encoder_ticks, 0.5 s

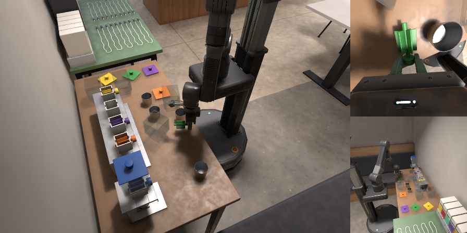R joints -52 46 112 0 22 76, 333 246 53, 0 -1 -100, -40 -92 1, 28. Torso joints 475. Base. Camera 652 853 912, -24 -61 -76, -92 39 -1
1455,2571,3326,2047,2298,2909,28,475,0,0,2048

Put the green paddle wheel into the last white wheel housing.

1561,2386,3316,2045,2497,2794,17,475,0,0,2048
